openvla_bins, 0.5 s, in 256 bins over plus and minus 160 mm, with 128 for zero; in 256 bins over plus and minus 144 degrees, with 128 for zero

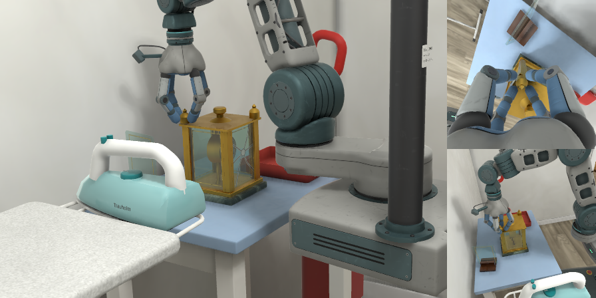R -88 -80 1689, 5 96 26, 77 -20 61, 30, tips 0 -25 157, 25 0 158, 0 24 158, -24 0 157. Base. Camera 560, -4 -96 -26

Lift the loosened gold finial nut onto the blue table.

128 128 128 128 133 130 48 128 128 128 128 128 128 128 128 128 128 128 128 128 128 128
